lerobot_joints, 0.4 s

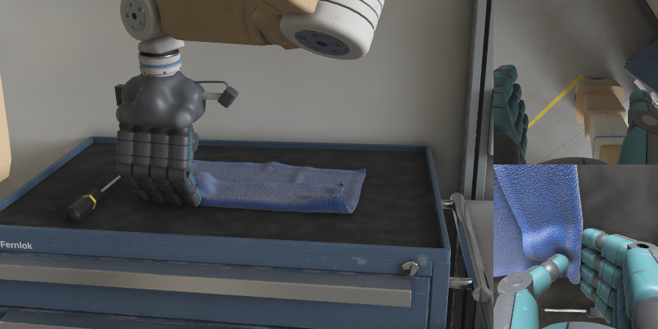R joints -13 59 110 53 -86 -112, 329 -516 36, 5 -7 -100, -58 81 -9, 18, tips 0 -25 181, 43 19 184, 14 19 184, -14 19 184, -43 19 184. L joints 49 13 57 15 -104 97, 652 241 98, 0 0 -100, 0 -100 0, 156, tips 0 97 180, 43 -93 183, 14 -93 183, -14 -93 183, -43 -93 183. Torso joints 728. Camera -586 -41 407, 79 -53 -32, -56 -82 -3
{"right_j1.pos": -13.2, "right_j2.pos": 59.2, "right_j3.pos": 110.4, "right_j4.pos": 52.7, "right_j5.pos": -85.8, "right_j6.pos": -112.0, "right_grip.pos": 12, "right_thumb_x.pos": 0.0, "right_thumb_y.pos": -24.8, "right_thumb_z.pos": 180.8, "right_index_x.pos": 42.7, "right_index_y.pos": 19.2, "right_index_z.pos": 183.7, "right_middle_x.pos": 14.2, "right_middle_y.pos": 19.2, "right_middle_z.pos": 183.7, "right_ring_x.pos": -14.2, "right_ring_y.pos": 19.2, "right_ring_z.pos": 183.7, "right_little_x.pos": -42.7, "right_little_y.pos": 19.2, "right_little_z.pos": 183.7, "left_j1.pos": 49.3, "left_j2.pos": 12.9, "left_j3.pos": 56.7, "left_j4.pos": 14.8, "left_j5.pos": -104.4, "left_j6.pos": 97.2, "left_grip.pos": 100, "left_thumb_x.pos": 0.0, "left_thumb_y.pos": 96.6, "left_thumb_z.pos": 180.2, "left_index_x.pos": 42.7, "left_index_y.pos": -93.4, "left_index_z.pos": 183.4, "left_middle_x.pos": 14.2, "left_middle_y.pos": -93.4, "left_middle_z.pos": 183.4, "left_ring_x.pos": -14.2, "left_ring_y.pos": -93.4, "left_ring_z.pos": 183.4, "left_little_x.pos": -42.7, "left_little_y.pos": -93.4, "left_little_z.pos": 183.4, "t1.pos": 728.5}

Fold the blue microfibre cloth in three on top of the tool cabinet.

{"right_j1.pos": -10.8, "right_j2.pos": 60.6, "right_j3.pos": 108.6, "right_j4.pos": 57.3, "right_j5.pos": -88.1, "right_j6.pos": -112.8, "right_grip.pos": 19, "right_thumb_x.pos": 0.0, "right_thumb_y.pos": -29.3, "right_thumb_z.pos": 180.8, "right_index_x.pos": 42.7, "right_index_y.pos": 25.2, "right_index_z.pos": 183.7, "right_middle_x.pos": 14.2, "right_middle_y.pos": 25.2, "right_middle_z.pos": 183.7, "right_ring_x.pos": -14.2, "right_ring_y.pos": 25.2, "right_ring_z.pos": 183.7, "right_little_x.pos": -42.7, "right_little_y.pos": 25.2, "right_little_z.pos": 183.7, "left_j1.pos": 49.4, "left_j2.pos": 12.9, "left_j3.pos": 56.5, "left_j4.pos": 14.8, "left_j5.pos": -104.4, "left_j6.pos": 97.1, "left_grip.pos": 100, "left_thumb_x.pos": 0.0, "left_thumb_y.pos": 96.6, "left_thumb_z.pos": 180.2, "left_index_x.pos": 42.7, "left_index_y.pos": -93.4, "left_index_z.pos": 183.4, "left_middle_x.pos": 14.2, "left_middle_y.pos": -93.4, "left_middle_z.pos": 183.4, "left_ring_x.pos": -14.2, "left_ring_y.pos": -93.4, "left_ring_z.pos": 183.4, "left_little_x.pos": -42.7, "left_little_y.pos": -93.4, "left_little_z.pos": 183.4, "t1.pos": 728.5}
